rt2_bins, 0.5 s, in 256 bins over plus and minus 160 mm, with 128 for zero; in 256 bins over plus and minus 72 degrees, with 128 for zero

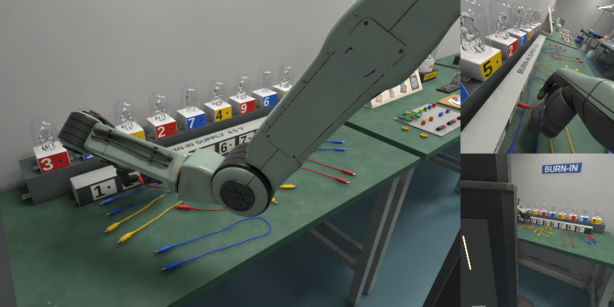R 626 -139 51, 26 -20 -95, -60 -80 0, 12, tips 22 34 129, 23 78 130, 8 53 90, -13 48 80. Base. Camera 136 427 554, 34 -79 -51, -92 -39 0

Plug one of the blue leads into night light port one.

0 127 137 139 127 128 179 227 128 128 128 128 128 128 128 128 128 128 128 128 128 128 128
